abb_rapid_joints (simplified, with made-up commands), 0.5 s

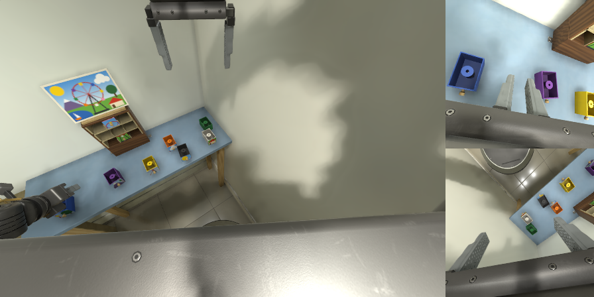R joints 157 -9 -131 89 -29 67 -158, 439 30 480, 0 0 -100, 0 100 0, 110. L joints 98 114 -129 137 -25 -42 -62, 320 531 106, 63 17 -76, 48 -85 20, 20. Torso joints 701. Base. Camera 120 -4 636, 55 -3 -84, -6 -100 0
T_ROB_R: MoveAbsJ [157.2,-9.3,-130.7,88.8,-29.4,66.6,-158.4], v10, fine, tool0;
T_ROB_R: g_MoveTo 110.0;
T_ROB_L: MoveAbsJ [98.0,113.6,-129.1,137.2,-24.5,-41.7,-62.1], v10, fine, tool0;
T_ROB_L: g_MoveTo 19.9;
Set_torso [701.3];
Set_base [0.0,0.0,0.0];

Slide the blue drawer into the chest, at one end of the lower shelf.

T_ROB_R: MoveAbsJ [157.0,-9.4,-130.7,88.9,-29.4,66.3,-158.3], v10, fine, tool0;
T_ROB_L: MoveAbsJ [97.5,133.0,-132.7,125.8,-16.8,-16.8,-82.8], v300, fine, tool0;
Set_torso [702.9];
